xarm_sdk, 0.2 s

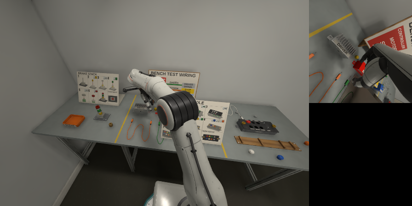R 655 286 991, -26 -38 -89, 96 1 -28, 49, tips 22 18 177, 21 114 178, 9 62 106, -14 57 94, -31 56 84. Base. Head 8 41. Camera 26 170 1578, 75 11 -66, 14 -99 0
arm.set_servo_cartesian([655.3, 286.2, 991.4, -162.3, 21.3, 97.2])
arm.set_gripper_position(305)
arm.move_thumb(21.6, 17.8, 176.7)
arm.move_index(21.3, 114.1, 178.1)
arm.move_middle(9.0, 61.9, 105.5)
arm.move_ring(-14.0, 56.8, 94.0)
arm.move_little(-30.6, 55.8, 84.4)
base.move(0.0, 0.0, 0.0)
head.move(8.1, 41.0)

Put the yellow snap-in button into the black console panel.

arm.set_servo_cartesian([667.3, 284.6, 988.2, -166.1, 23.8, 98.3])
arm.set_gripper_position(225)
arm.move_thumb(21.6, 26.8, 176.7)
arm.move_index(21.3, 102.1, 178.1)
arm.move_middle(9.2, 61.9, 106.0)
arm.move_ring(-14.4, 56.7, 94.5)
arm.move_little(-30.4, 55.8, 84.3)
base.move(0.0, -0.2, 0.0)
head.move(7.9, 41.0)
